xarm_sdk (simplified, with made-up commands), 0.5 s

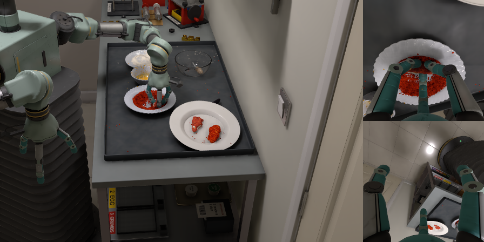R 416 -320 229, 0 0 -100, -50 86 0, 142, tips 0 -82 147, 71 41 147, -71 41 147. L 410 336 34, -1 0 -100, 52 -85 0, 15, tips 0 11 147, 13 -6 147, -17 -11 148. Base. Camera 1189 -1066 1108, -35 73 -59, 89 46 3
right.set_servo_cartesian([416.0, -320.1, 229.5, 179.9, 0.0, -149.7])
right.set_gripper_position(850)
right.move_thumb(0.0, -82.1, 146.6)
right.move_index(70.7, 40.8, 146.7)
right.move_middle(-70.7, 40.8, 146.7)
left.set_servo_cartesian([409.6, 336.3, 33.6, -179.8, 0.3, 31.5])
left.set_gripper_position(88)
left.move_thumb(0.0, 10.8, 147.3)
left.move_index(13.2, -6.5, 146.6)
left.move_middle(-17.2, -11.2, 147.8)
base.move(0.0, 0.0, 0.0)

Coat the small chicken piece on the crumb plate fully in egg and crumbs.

right.set_servo_cartesian([416.8, -320.7, 228.9, 179.8, 0.0, -149.7])
right.move_thumb(0.0, -82.6, 146.6)
left.set_servo_cartesian([395.6, 338.6, 30.3, -179.8, 0.2, 31.7])
left.set_gripper_position(3)
left.move_thumb(0.0, 7.4, 145.8)
left.move_index(9.7, -5.6, 145.3)
left.move_middle(-11.1, -6.4, 145.2)
base.move(0.1, -0.2, 0.0)
